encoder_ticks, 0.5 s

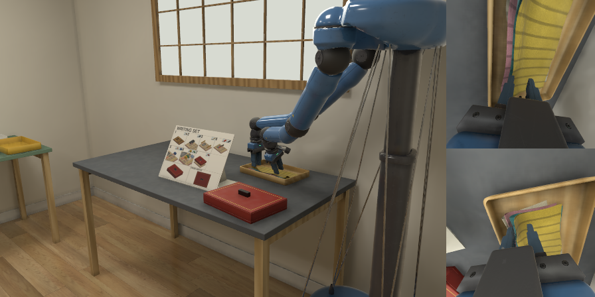R joints 4 38 42 0 -81 9, 637 -254 54, -1 0 -100, -22 -98 0, 28. L joints -39 35 44 23 -70 20, 482 -215 55, -9 -40 -91, -20 -89 41, 28. Torso joints 768. Base. Camera -348 1510 654, 55 -80 -25, -83 -56 -2
2092,2480,2529,2048,1131,2146,28,1604,2444,2552,2310,1256,2276,28,768,0,0,2048

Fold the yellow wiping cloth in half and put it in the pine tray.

2078,2412,2768,2045,966,2207,60,1622,2375,2795,2297,1074,2279,60,768,0,0,2048
